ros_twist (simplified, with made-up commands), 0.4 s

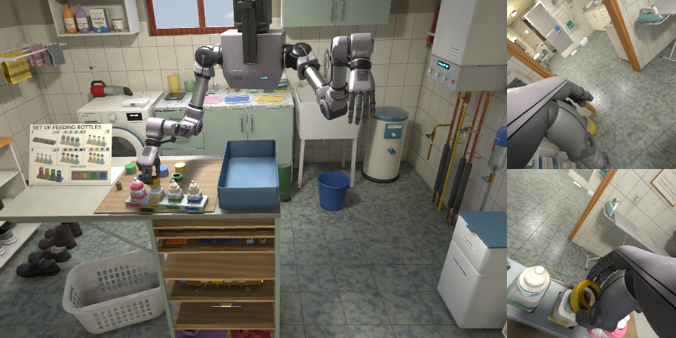R 517 -356 134, 0 -1 -100, 100 -9 0, 47, tips 15 16 124, 23 77 125, 5 78 125, -12 43 56, -28 40 51. L 593 425 471, 0 0 -100, -100 0 0, 96, tips 15 12 123, 26 -105 124, 5 -106 125, -16 -106 122, -40 -102 103. Base. Camera 1714 310 851, -87 -17 -47, -18 98 -3

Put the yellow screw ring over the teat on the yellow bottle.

right_twist: {linear: {x: 0.000, y: 0.002, z: -0.010}, angular: {x: 0.01, y: 0.01, z: 0.00}}
right_gripper: {position: 0.032}
right_thumb: {thumb_x: 0.000, thumb_y: 0.000, thumb_z: 0.000}
right_index: {index_x: 0.000, index_y: 0.000, index_z: 0.000}
right_middle: {middle_x: 0.000, middle_y: 0.000, middle_z: 0.000}
right_ring: {ring_x: 0.000, ring_y: 0.000, ring_z: 0.000}
right_little: {little_x: 0.000, little_y: 0.000, little_z: 0.000}
left_twist: {linear: {x: 0.000, y: 0.000, z: 0.000}, angular: {x: 0.00, y: 0.00, z: 0.00}}
left_gripper: {position: 0.096}
left_thumb: {thumb_x: 0.000, thumb_y: 0.000, thumb_z: 0.000}
left_index: {index_x: 0.000, index_y: 0.000, index_z: 0.000}
left_middle: {middle_x: 0.000, middle_y: 0.000, middle_z: 0.000}
left_ring: {ring_x: 0.000, ring_y: 0.000, ring_z: 0.000}
left_little: {little_x: 0.000, little_y: 0.000, little_z: 0.000}
cmd_vel: {linear: {x: 0.000, y: 0.000}, angular: {z: 0.000}}
